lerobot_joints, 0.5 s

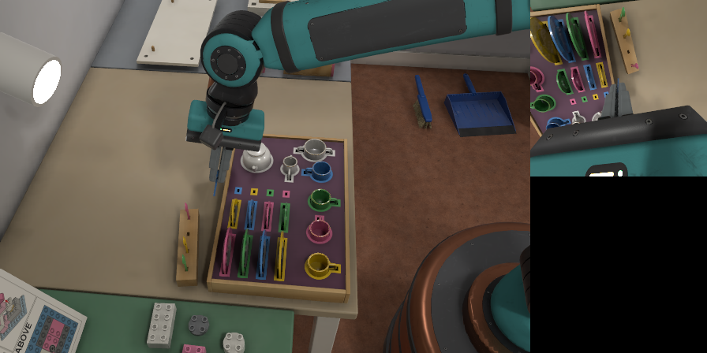R joints 4 3 108 12 60 75, 704 -3 118, 17 17 -97, 98 9 19, 2. Camera 560 505 731, 8 -64 -77, -99 -12 0
{"j1.pos": 3.9, "j2.pos": 3.0, "j3.pos": 108.0, "j4.pos": 12.1, "j5.pos": 60.2, "j6.pos": 74.6, "grip.pos": 2}

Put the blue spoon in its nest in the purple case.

{"j1.pos": 11.6, "j2.pos": -1.1, "j3.pos": 117.4, "j4.pos": 24.7, "j5.pos": 50.9, "j6.pos": 63.0, "grip.pos": 0}
